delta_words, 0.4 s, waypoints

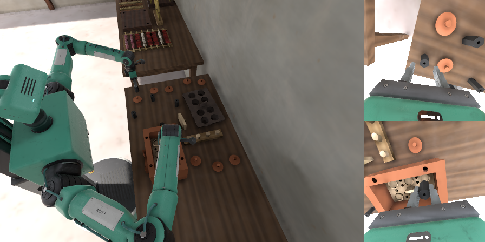R -42 853 381, 0 100 1, 20 1 -98, 26. L -337 958 988, 0 100 -1, 37 -1 -93, 50. Base. Camera 1788, 0 83 56, 100 0 0

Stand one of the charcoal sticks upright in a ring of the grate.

R left 4 down 29 near 3 ccw 1 close 12 L right 0 B500500500
